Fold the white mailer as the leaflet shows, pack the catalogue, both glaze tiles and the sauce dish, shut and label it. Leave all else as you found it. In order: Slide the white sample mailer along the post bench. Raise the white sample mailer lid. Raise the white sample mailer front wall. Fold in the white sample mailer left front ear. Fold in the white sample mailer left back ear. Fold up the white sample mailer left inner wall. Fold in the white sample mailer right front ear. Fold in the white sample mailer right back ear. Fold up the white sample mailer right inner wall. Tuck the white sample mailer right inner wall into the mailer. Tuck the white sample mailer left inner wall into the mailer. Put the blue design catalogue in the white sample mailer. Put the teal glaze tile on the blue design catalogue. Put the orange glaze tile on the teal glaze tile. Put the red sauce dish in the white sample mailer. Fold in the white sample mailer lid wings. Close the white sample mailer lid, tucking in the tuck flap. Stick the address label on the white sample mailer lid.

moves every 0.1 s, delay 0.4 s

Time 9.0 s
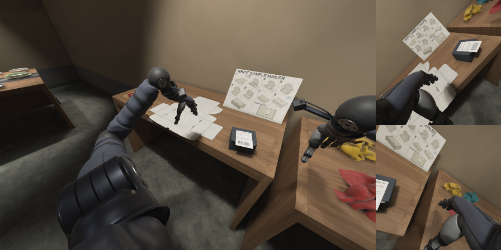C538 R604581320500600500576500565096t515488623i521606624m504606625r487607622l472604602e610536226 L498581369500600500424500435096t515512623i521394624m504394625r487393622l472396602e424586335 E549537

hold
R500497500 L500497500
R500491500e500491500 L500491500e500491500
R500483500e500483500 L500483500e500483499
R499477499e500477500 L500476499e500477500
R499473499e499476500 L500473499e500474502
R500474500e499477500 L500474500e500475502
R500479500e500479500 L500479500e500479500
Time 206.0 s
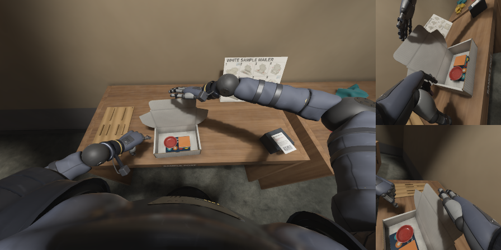C558 R496608341468594489431484570029t555604575i527643596m504653602r482645598l461620588e600562296 L443642310498598520437514424060t515505624i515402625m506457574r490460566l479461560e370581230 E508557

hold
R501511490509500501500 L500500500
R502522479518500501500
R503526473522500502500
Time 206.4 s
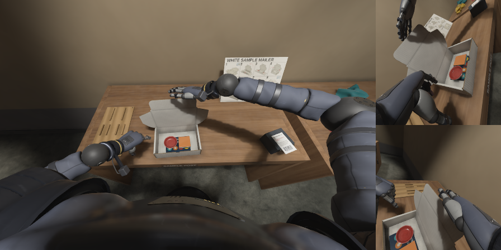C558 R495608342468594489431484570029t555604575i527643596m504653602r482645598l461621588e600562296 L443642310498598520437514424060t515505624i515402625m506457574r490460566l479461560e370580230 E508557

R502524476524500503500
R501523481524500503500
R501523487523500502500i500499502l500502497
R501525493520500501500
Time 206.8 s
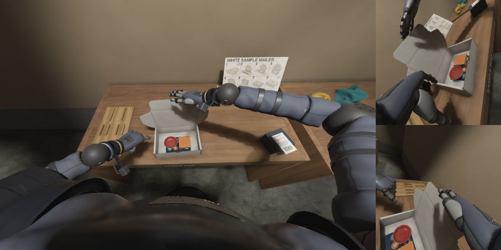C558 R496613338467594501431475568029t555604575i527643596m504653602r482645598l461621588e604567292 L443642309498598519437514424060t515505624i515402625m506457574r490460566l479461560e370580229 E508557

R501525496517500501500l500501498
R501525497510501500500i500496505l499500499
R501525498504501499500i500494507m500500501l500497503
R500527501501501499500i500493508l500498500
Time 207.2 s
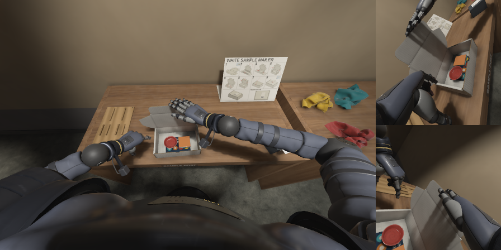C558 R496621331462586534433450554031t555604575i527646593m504653602r482645598l460622586e607589278 L443642310498598520437514424060t515505624i515402625m506457574r490460566l479461560e370581230 E508557

R500530504501501499500i501494507l500496503
R500532507503501499500i501493508l500498500
R500528508507501499500m501496505l500500499
R499528509511501500500i499494508l500501500
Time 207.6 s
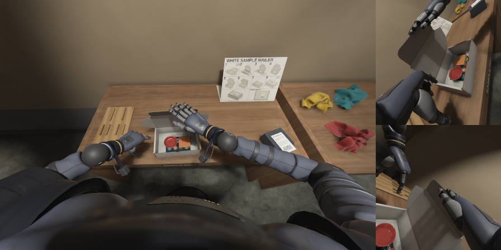C558 R496625330460576552434437541032t555604575i526647592m504655601r482645598l460625583e605602266 L443642310498598520437514424060t515505624i515402625m506457574r490460566l479461560e370581231 E508557

R499529511515501500500i498495506m501496504l500501501
R499530515517501500500i498496504
R499528517516501500500i498497503m501497503
R500520512509501499500i498497503
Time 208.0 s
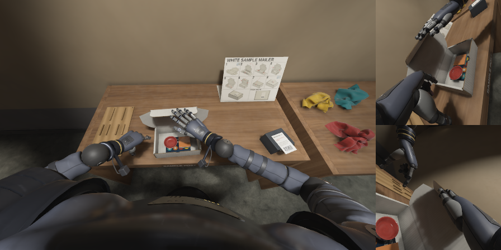C558 R496635330460571558435433536031t555604575i529643597m504656599r482645597l460622584e601612254 L443642309498598520437514424060t515505624i515402625m506457574r490460566l479461560e370581229 E508557

R501510506503501499500m502498502
Ri498498502
hold
hold
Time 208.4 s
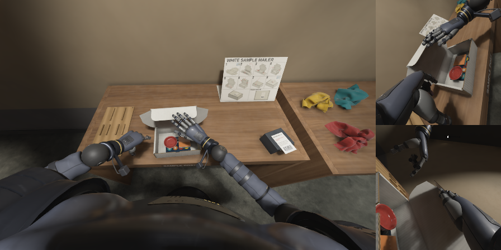C558 R495645336458554573436425519029t555604575i528642599m504653602r482645597l460623585e580626236 L443642310498598520437514424060t515505624i515402625m506457574r490460566l479461560e370581230 E508557

R501486496491501498500i498499501m502497503
R501471489482501498500
R505465485477500498500i499500500m502497504
R512466486476500498500i500500499m501497503
